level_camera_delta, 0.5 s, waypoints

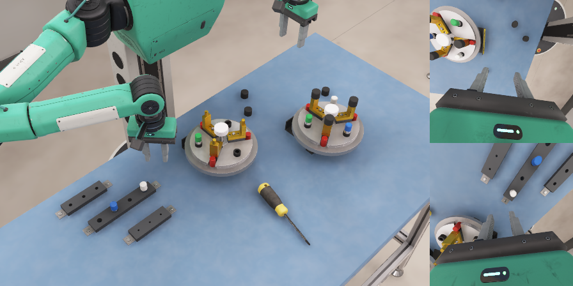R -151 992 839, 1 100 0, -100 1 7, 34. L 208 869 1162, -1 100 -1, -66 0 75, 56. Base. Camera 1116, 0 75 66, 100 0 0

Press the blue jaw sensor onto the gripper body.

R393550416500500500500 L500500500 B500500500
